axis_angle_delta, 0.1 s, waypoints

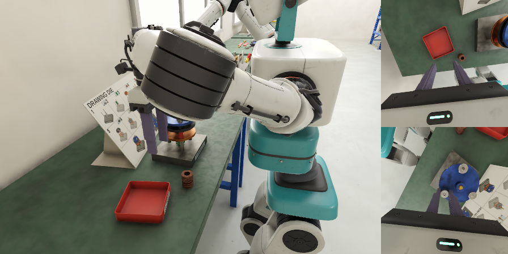R 386 -98 1021, 0 0 -100, 92 39 0, 25. L 365 239 1066, 0 0 -100, -6 -100 0, 54. Base. Camera 111 724 1394, 28 -84 -47, -96 -29 -5

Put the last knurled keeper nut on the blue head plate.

right position: 0.1 -0.1 -0.2; rotation: -0.02 -0.01 -1.00 5.2; gripper: 3.3
left position: 0.0 0.0 0.0; rotation: 0.73 -0.64 -0.23 0.3
base: 0.0 0.0 0.0
